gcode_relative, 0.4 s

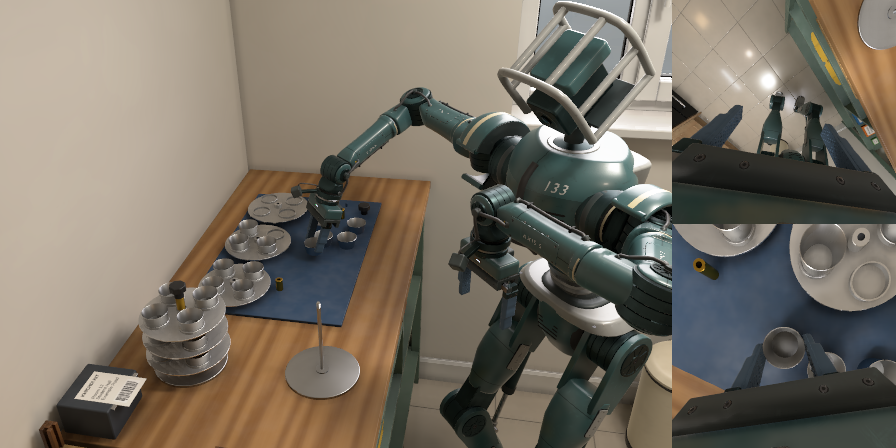R 390 -488 55, 33 -2 -95, -5 -100 1, 52. L 329 126 235, 0 0 -100, 0 -100 0, 110. Base. Camera 1014 917 1021, -38 -77 -51, -89 46 -4

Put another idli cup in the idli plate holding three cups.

T1 G91 G1 X23.5 Y-58.0 Z32.1 A-0.2 B0.1 C-11.1 S43.3
